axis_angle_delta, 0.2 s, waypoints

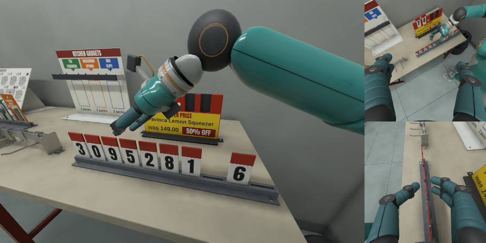R 459 101 937, 27 71 -65, 94 -35 1, 22, tips 0 -20 145, 12 19 146, -12 20 147. L 293 319 1282, 50 -41 -76, -74 -66 -13, 126, tips 0 75 145, 12 -74 147, -12 -74 147. Base. Head -5 23. Camera 200 -7 1054, 92 -7 -39, -8 -100 0

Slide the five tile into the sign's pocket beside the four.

right position: 0.0 0.0 -0.5; gripper: 2.2; thumb: 0.0 -0.1 0.0; index: 0.0 0.0 0.0; middle: 0.0 0.0 0.0
base: 0.0 0.0 0.0
